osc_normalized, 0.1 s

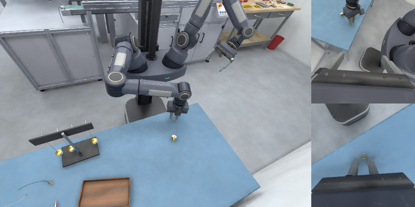R 476 -4 29, 0 0 -100, 33 94 0, 26. L 289 292 243, 13 -67 -73, -93 -34 14, 110. Camera 869 -320 724, -57 27 -77, 30 95 10

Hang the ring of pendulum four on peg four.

[0.002, 0.009, -0.019, 0.000, 0.000, -0.042, 0.54, 0.000, 0.000, 0.000, 0.000, 0.000, 0.000, -1.00]
